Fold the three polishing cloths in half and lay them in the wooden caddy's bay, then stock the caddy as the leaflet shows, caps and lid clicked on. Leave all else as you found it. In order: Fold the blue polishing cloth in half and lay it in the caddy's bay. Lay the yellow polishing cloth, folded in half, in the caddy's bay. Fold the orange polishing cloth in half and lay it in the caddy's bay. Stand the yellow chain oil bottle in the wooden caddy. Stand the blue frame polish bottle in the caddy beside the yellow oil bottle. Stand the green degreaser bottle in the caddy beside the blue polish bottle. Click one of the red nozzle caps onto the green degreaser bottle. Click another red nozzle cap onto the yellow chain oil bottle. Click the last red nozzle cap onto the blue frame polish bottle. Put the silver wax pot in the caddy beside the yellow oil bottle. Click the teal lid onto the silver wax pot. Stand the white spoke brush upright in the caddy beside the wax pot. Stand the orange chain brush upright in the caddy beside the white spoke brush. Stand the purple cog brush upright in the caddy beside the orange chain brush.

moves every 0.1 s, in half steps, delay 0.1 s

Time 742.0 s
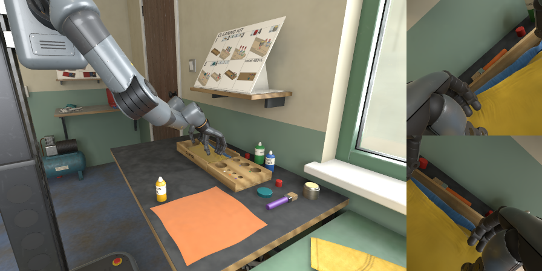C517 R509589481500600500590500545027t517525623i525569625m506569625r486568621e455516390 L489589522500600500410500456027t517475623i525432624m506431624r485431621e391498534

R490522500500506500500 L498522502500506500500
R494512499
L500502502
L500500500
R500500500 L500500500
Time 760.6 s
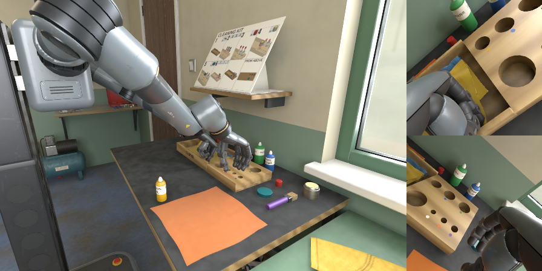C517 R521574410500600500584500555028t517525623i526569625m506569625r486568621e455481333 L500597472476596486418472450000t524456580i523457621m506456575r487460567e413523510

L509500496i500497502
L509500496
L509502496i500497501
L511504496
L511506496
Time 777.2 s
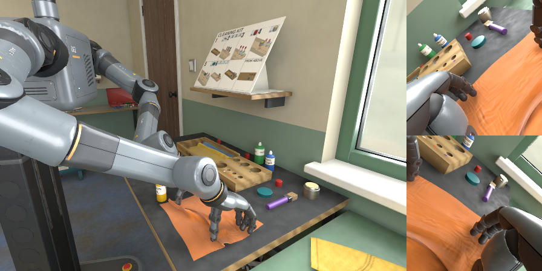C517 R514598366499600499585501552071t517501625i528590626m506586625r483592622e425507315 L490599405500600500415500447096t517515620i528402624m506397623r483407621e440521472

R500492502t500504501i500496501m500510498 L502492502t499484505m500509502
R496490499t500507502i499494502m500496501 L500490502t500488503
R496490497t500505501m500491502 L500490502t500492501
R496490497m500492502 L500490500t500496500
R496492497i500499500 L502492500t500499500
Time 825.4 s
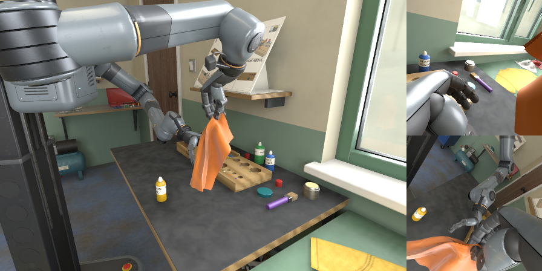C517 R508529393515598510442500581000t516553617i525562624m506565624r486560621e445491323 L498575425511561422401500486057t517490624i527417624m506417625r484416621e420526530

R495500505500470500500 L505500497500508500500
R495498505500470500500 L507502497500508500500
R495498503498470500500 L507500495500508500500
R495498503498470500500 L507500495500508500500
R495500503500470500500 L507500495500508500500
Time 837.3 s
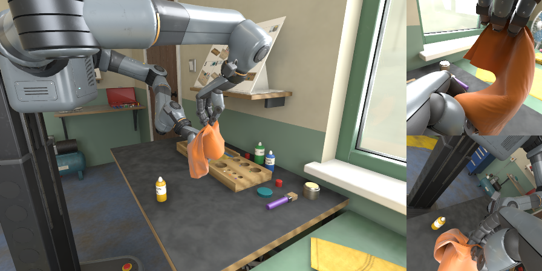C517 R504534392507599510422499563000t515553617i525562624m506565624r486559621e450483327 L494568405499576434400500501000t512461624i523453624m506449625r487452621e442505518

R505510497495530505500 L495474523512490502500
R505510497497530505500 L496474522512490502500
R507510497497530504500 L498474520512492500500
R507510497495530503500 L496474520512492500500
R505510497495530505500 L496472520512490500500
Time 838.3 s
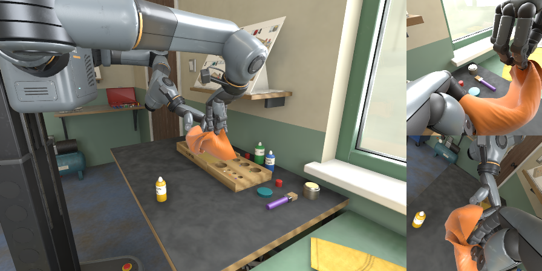C517 R507540390498600500469500595000t515553617i525562624m506565624r486559621e445481323 L493554418507588453401500484000t512461624i523453624m506449625r487452621e445484520

R506510501500530510500 L495474513510492502500e502474498
R506510501500530510500 L496474511508492502500e501476496
R505510503500528508500 L498474512508492502500e501474494
R505510503500528508500 L496474511509492504500
R504510503500530510500 L496474509507492504500
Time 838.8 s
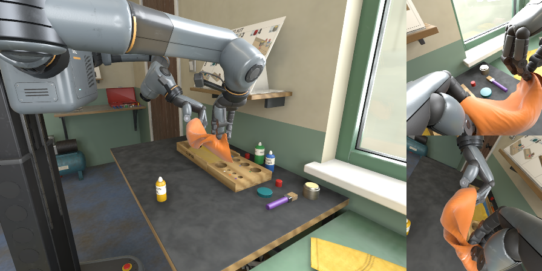C517 R509543391489599501497498600000t515553617i525562624m506565624r486559621e443482321 L492547422510592461403500476000t512461624i523453624m506449625r487452621e445477519

R504510503500530510500 L496476509508492502500
R505508503500530508500t507522487 L498474510510492502500
R504510503500528510500 L498474508508492502500
R502510502502528509500 L497474505508492502500
R501510504503530507500i498477490 L497474505508492502500
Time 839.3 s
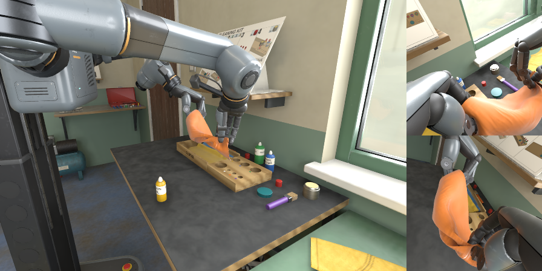C517 R510545391481598506526499597000t515553618i525562625m506565624r486559621e441481320 L491540425510594469405500468000t512461624i523453624m506449625r487452621e446471518

R501510506505530507500 L497474504505494503500e500474492
R501510506506530509500 L498474502505496503500
R501508506504530509500 L498474502505494503500
R501508506505530507500 L498474502506494501500
R498510508505530507500 L500474502506494501500
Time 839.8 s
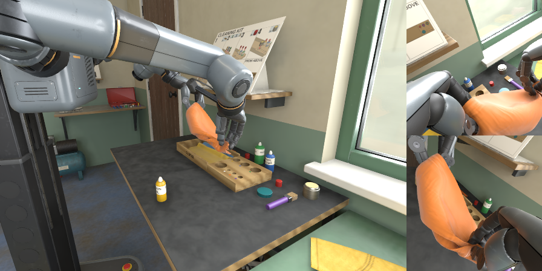C517 R510548393476596516552499585000t515553618i525562625m506565624r486559621e439480318 L490533426509596475407499463000t512461624i523453624m506449625r487452621e446465515

R499510506505530507500 L498474500505494503500
R499510506505530507500 L498472500505494503500
R499508506505526507500 L498476502506494501500
R499504504504516503500 L500484502
R500502502502506500500
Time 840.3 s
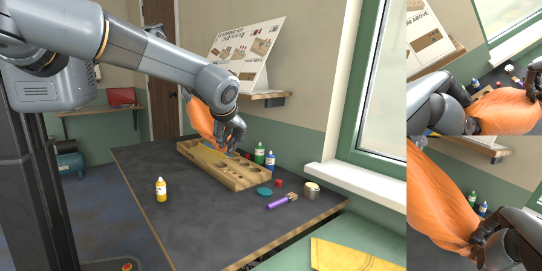C517 R510550395475593527574500568000t515553618i525562625m506565624r486559621e436479317 L490526426509598481409500458000t512461623i524453624m506449625r487452621e446461513

hold
L500500500
hold
hold
hold
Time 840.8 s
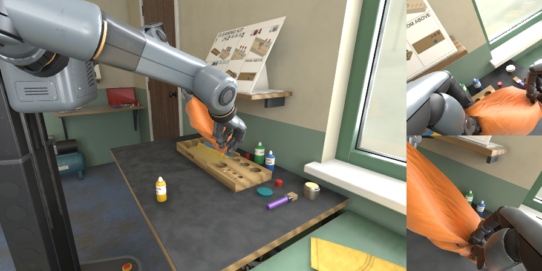C517 R510551396475593529575500566000t515553618i525562625m506565624r486559621e435479316 L490526426509598481410500457000t512461623i524453624m506449625r487452621e446461513

hold
hold
hold
hold
hold
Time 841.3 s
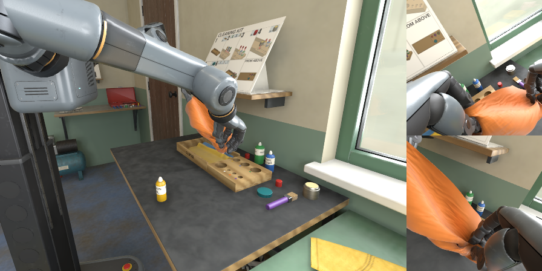C517 R510551396475593529575500566000t515553618i525562625m506565624r486559621e435479316 L490526426509598481410500457000t512461623i524453624m506449625r487452621e446461513

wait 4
R497508505504502503500t506517490i498481492m500492496r500502500
R494514509505502505500t503494501i500498498m500503499r499512501
R492518511507502508500t502465506i502517500m500516500r498521501
R494516511507502508500t502456506i502524500m500520500r498523500e505506503
R494516511507502508500t501460503i502523501m500517501e509504506
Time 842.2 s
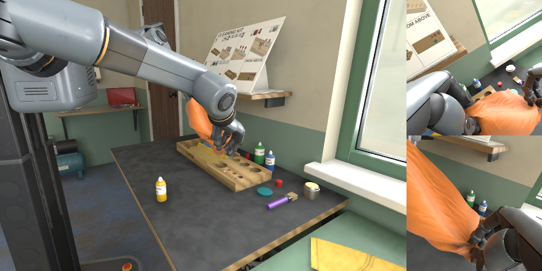C517 R509553397473591532576500565008t516544620i525565624m506570624r485570622e436480317 L490526426509598481410500457000t512461623i524453624m506449625r487452621e446461513

R494516511507504506500t500481500i501511500m500508500r499508499 Le498494500
R494516507509504506500i500503500m500502500
R495514505509502508500
R498516502509502508500t500501500i500499500
R500516498511502508500t500501500
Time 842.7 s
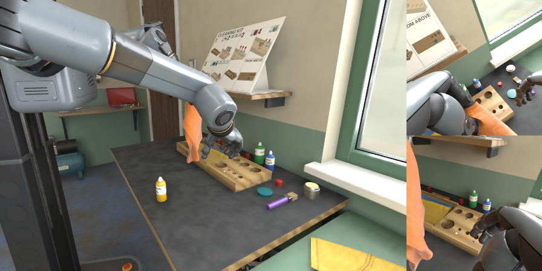C517 R507557400467586539578500563064t517506624i527587625m506586624r484586621e438482318 L490526426509598481410500457000t512461623i524453624m506449625r487452621e445460512

R503514496511502508500
R503514496509502508500
R503514495509504508500
R504516491511504508500
R509518488512504509500
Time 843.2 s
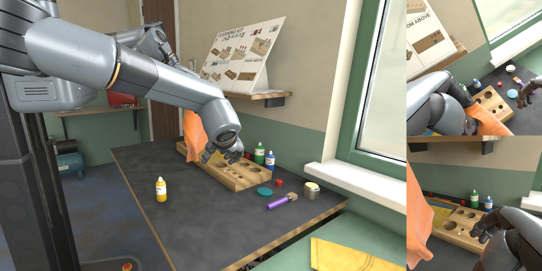C517 R508561399462579548579501561063t517507624i527586625m506586624r484586621e439488318 L490526426509598481410500457000t512461623i524453624m506449625r487452621e445460512

R512520484512504509500
R512520480514504509500
R513520478514504511500
R513522476514504511500
R515522477514506509500
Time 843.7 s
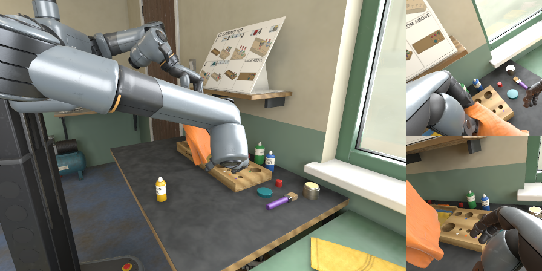C517 R510566395458569559581500558063t517507624i527586625m506586624r484586621e439496320 L490526426509598481410500457000t512461623i524453624m506449625r487452621e445460512

R515522479514506509500e498548512
R514520481512504511500e497554516
R507514485507502508500e498532510
Re501510504
hold
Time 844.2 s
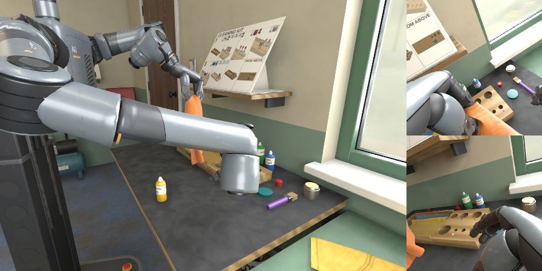C517 R514571390455558568583501555062t517507624i527586625m506586624r484586621e439507323 L490526426509598481410500457000t512461623i524453624m506449625r487452621e446460512

hold
hold
hold
R500500500
hold
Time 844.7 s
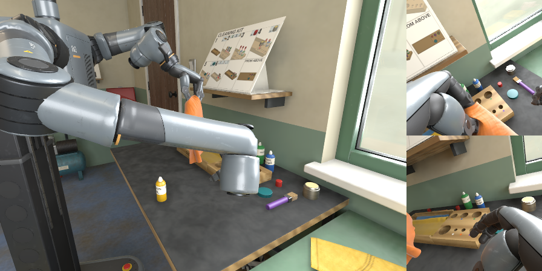C517 R514571390455558568583501555062t517507624i527586625m506586624r484586621e439507323 L490526426509598481410500457000t512461623i524453624m506449625r487452621e446460512

hold
hold
hold
hold
hold
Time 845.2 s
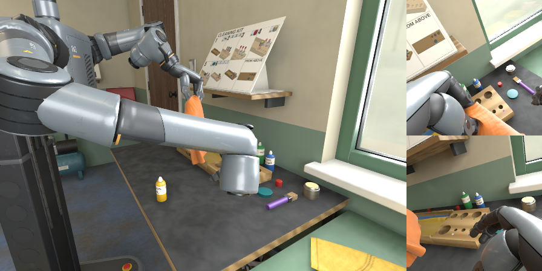C517 R514571390455558568583501555062t517507624i527586625m506586624r484586621e439507323 L490526426509598481410500457000t512461623i524453624m506449625r487452621e446460512

hold
hold
hold
hold
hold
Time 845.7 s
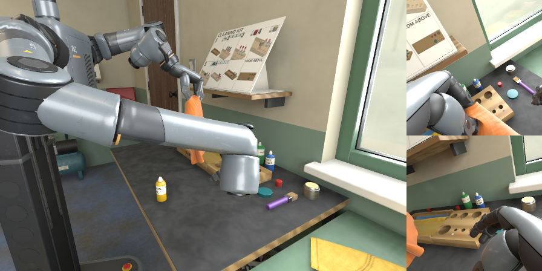C517 R514571390455558568583501555062t517507624i527586625m506586624r484586621e439507323 L490526426509598481410500457000t512461623i524453624m506449625r487452621e446460512

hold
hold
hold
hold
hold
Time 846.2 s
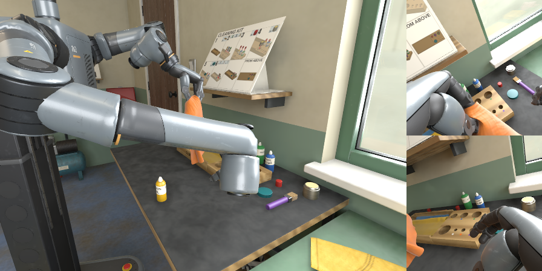C517 R514571390455558568583501555062t517507624i527586625m506586624r484586621e439507323 L490526426509598481410500457000t512461623i524453624m506449625r487452621e446460512

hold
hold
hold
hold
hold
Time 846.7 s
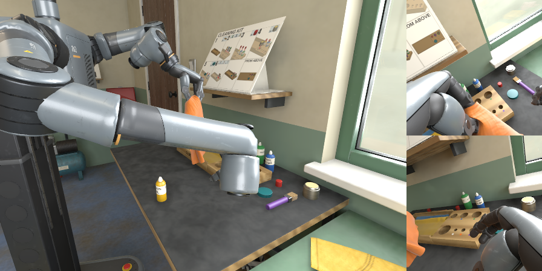C517 R514571390455558568583501555062t517507624i527586625m506586624r484586621e439507323 L490526426509598481410500457000t512461623i524453624m506449625r487452621e446460512

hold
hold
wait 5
L502498500500514500500
L502498500500526500500
L502498500500530502500
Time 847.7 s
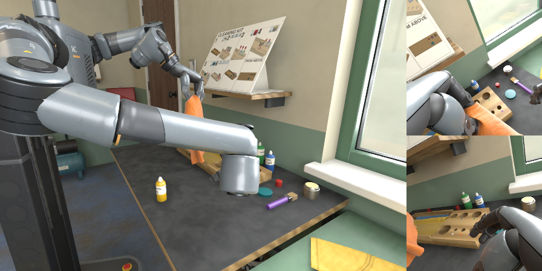C517 R514571390455558568583501555062t517507624i527586625m506586624r484586621e439507323 L490526426508598481407500464000t512461623i524453624m506449625r487452621e445460513

L504498501500530502500
L504498501500530500500
L502500498498530500500
R500500500 L504498499498530500500
L504498501500532500500
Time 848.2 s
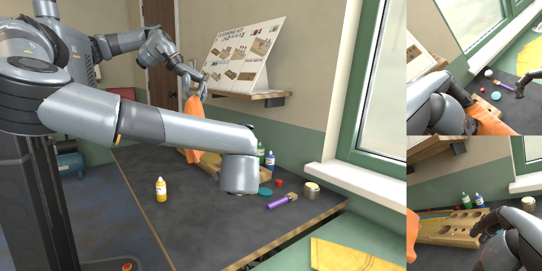C517 R514571390455558568583501555062t517507624i527586625m506586624r484586621e439507323 L491525426501598479400500492000t512461623i523453624m506449625r487452621e442461521

L504498501500532500500e488498516
L504498501500530500500
L504498501500530500500
L502498498500530500500
L504498499500530500500
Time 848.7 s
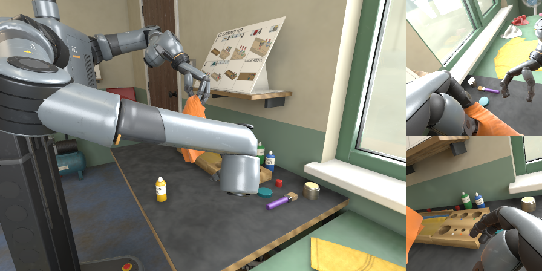C517 R514571390455558568583501555062t517507624i527586625m506586624r484586621e439507323 L492525426496598480402500519000t512460623i523453624m506448625r487452621e439462526

L504498501500530500500
L504498501500530500500e492490507
L502498498500530500500
L504498499500530500500
L504498499498530500500
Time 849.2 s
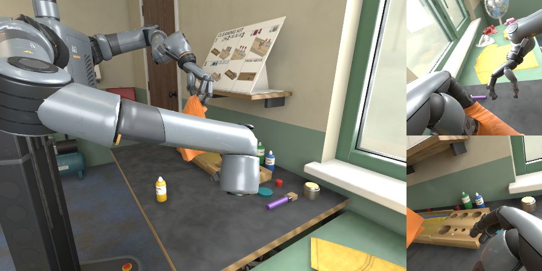C517 R514571390455558568583501555062t517507624i527586625m506586624r484586621e439507323 L493525426490598482413500549000t512460623i523453624m506448625r487452621e438460527

L504498499498530500500
L502500498500532500500
L502500500502532500500
L502500500502528500500
L502498498500518500500
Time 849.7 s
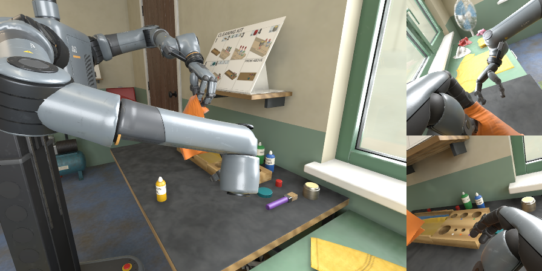C517 R514571390455558568583501555062t517507624i527586625m506586624r484586621e439507323 L494525426485598486430500572000t512460623i523453624m506448625r487452621e438461527

hold
hold
hold
hold
hold
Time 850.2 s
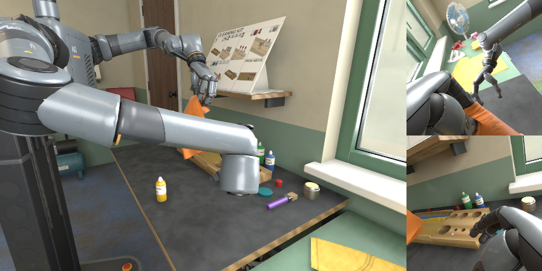C517 R514571390455558568583501555062t517507624i527586625m506586624r484586621e439507323 L494524425484598486434500575000t512460623i523453624m506448625r487452621e439462526

hold
hold
hold
hold
hold
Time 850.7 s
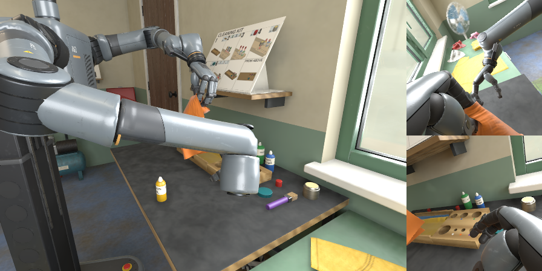C517 R514571390455558568583501555062t517507624i527586625m506586624r484586621e439507323 L494524425484598486434500575000t512460623i523453624m506448625r487452621e439462526

hold
hold
hold
hold
hold
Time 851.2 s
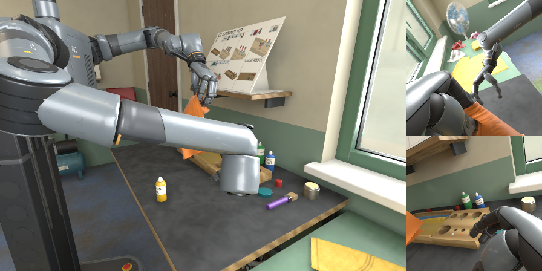C517 R514571390455558568583501555062t517507624i527586625m506586624r484586621e439507323 L494524425484598486434500575000t512460623i523453624m506448625r487452621e439462526

hold
hold
hold
hold
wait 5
R495490505502496500500t500503500i500497500m500497500r500497500 L496500497500510500500
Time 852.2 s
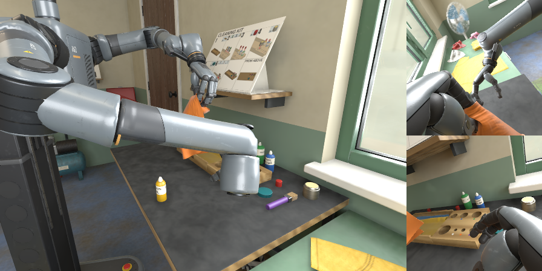C517 R514571390455558568583501555062t517507624i527586625m506586624r484586621e439507323 L494524425484598486434500575000t512460623i523453624m506448625r487452621e439462526

R490482510504490503500t500505500i500495500m500495500r500495500 L495500495500520500500e505506495
R487478512504488503500t500505500m500495500 L495500493500524500500
R487478512504488503500t500505500i500495500m500495500r500495500 L497498493500526500500
R489478512504486503500t500503500i500498500m500499500 L495500493500526500500
R489478512504486503500t501515498i499491499m500496499 L495500493500524500500
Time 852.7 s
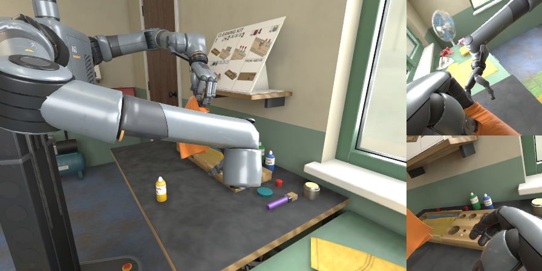C517 R511567392448555565579501562052t517512624i527581625m506581624r484581621e440506324 L493525424482598489448500585000t512460623i523453624m506448625r487452621e441465525

R487478512504488503500t500501500i500498500m500499500 L497500493500522500500
R487478512504488503500t500512498i499493499m500495499 L495500493500524500500
R487478512504488503500t499494501i500503501m500500501 L495500493500524500500
R487478512504488503500i500503500 L495500493500524500500
R487478512502486502500e513492507 L495500493500524500500
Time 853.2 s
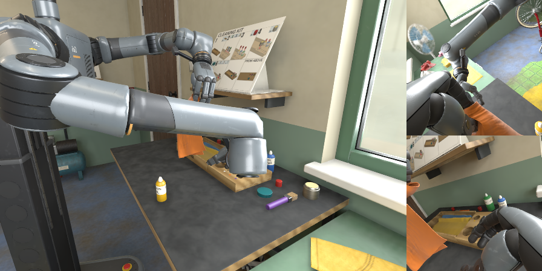C517 R508561395439552560571500571036t517522623i526574624m506577624r485579621e442506325 L492525422480598493469500595000t512460623i523453624m506448625r487452621e444470521

R487478514502486502500i500502500e513490507 L495500493502524500500
R487478512504488503500 L495500493500524500500
R485480511503488505500 L495500493500524500500
R487480512503488505500 L495500493500524500500e511502476
R489480512504488503500 L495500495500522500500
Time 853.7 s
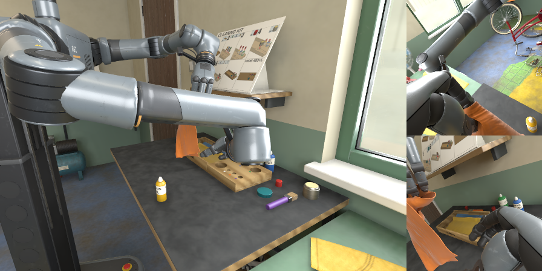C517 R504555398431549554562500579047t516515624i526579625m506578625r485579621e444504326 L490525421479598498491500600000t512460623i523453624m506447625r487452621e447474516

R492488507 L496498497500512500500
hold
L500500500
hold
hold
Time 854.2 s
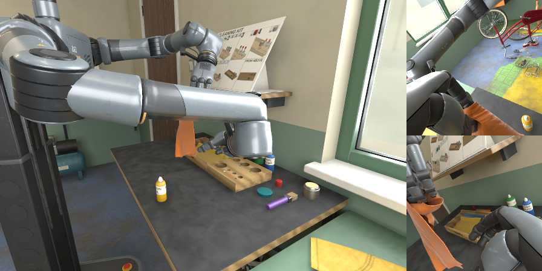C517 R502552400428547551557500582047t516515624i526579625m506578625r485579621e445504327 L490525420479598500501500600000t512460623i523453624m506447625r487452621e448474513

hold
hold
R489502512 L498498500500502500500
R479504524500498500500
R474506525
